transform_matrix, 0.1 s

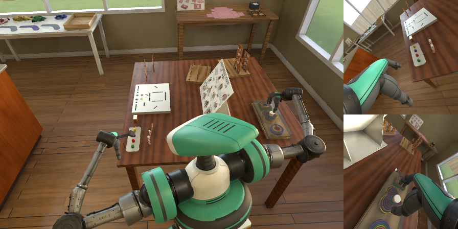R 409 -683 138, 3 1 -100, 94 -34 2, 69, tips 15 5 125, 24 89 126, 6 89 125, -10 40 66, -21 39 59. L 421 302 198, 0 0 -100, -100 8 0, 96, tips 16 11 123, 23 -102 125, 6 -105 125, -10 -40 66, -21 -39 60. Base. Camera -302 279 1033, 69 -26 -68, -38 -92 -3
right matrix: 0.343 0.939 0.027 0.409 0.939 -0.344 0.014 -0.683 0.022 0.020 -1.000 0.138; gripper: 0.069; thumb: 0.015 0.005 0.125; index: 0.024 0.089 0.126; middle: 0.006 0.089 0.125; ring: -0.010 0.040 0.066; little: -0.021 0.039 0.059
left matrix: -0.076 -0.997 -0.002 0.421 -0.997 0.076 -0.002 0.302 0.003 0.002 -1.000 0.198; gripper: 0.096; thumb: 0.016 0.011 0.123; index: 0.023 -0.102 0.125; middle: 0.006 -0.105 0.125; ring: -0.010 -0.040 0.066; little: -0.021 -0.039 0.060
base: 0.000 0.000 0.000

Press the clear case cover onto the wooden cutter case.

right matrix: 0.289 0.957 0.018 0.403 0.957 -0.289 0.015 -0.627 0.020 0.013 -1.000 0.159; gripper: 0.091; thumb: 0.015 -0.005 0.124; index: 0.024 0.098 0.126; middle: 0.006 0.099 0.125; little: -0.022 0.039 0.060
left matrix: -0.076 -0.997 -0.002 0.421 -0.997 0.076 -0.003 0.303 0.003 0.001 -1.000 0.198; index: 0.024 -0.103 0.125; ring: -0.010 -0.040 0.065; little: -0.021 -0.039 0.059
